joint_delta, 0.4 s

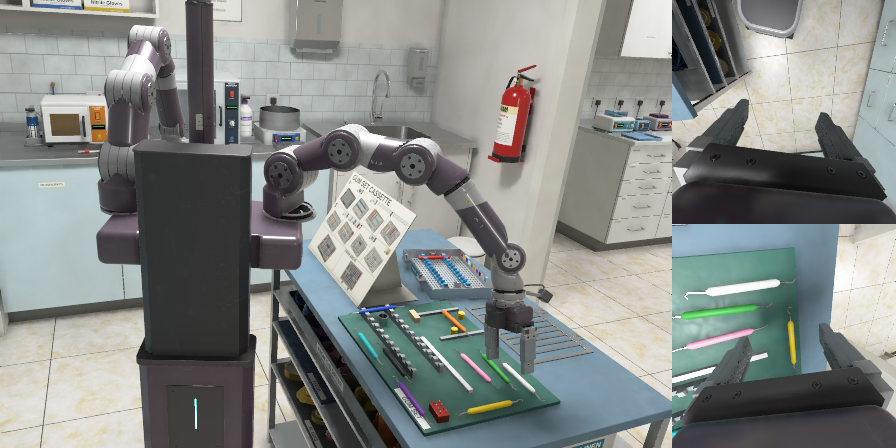R joints 118 61 18 56 -21 34 147, -243 -667 97, -28 -9 -96, -89 -36 29, 94. L joints -7 17 26 112 0 26 7, 385 148 200, 0 0 -100, 0 100 0, 94. Torso joints 833. Base. Camera -1230 -185 776, 93 -9 -36, -7 -100 7

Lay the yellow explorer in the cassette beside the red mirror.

R514557491447482493546500 L500500500500499500501500 B500500500
